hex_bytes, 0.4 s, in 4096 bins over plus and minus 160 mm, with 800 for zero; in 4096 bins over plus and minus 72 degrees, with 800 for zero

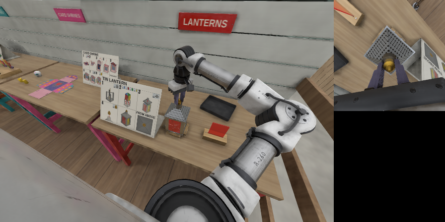R 64 380 451, -1 100 0, -84 -1 -54, 26. Base. Camera 1405, 0 71 70, 100 0 0

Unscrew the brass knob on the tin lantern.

8018068008007FF7F9AAD800800800
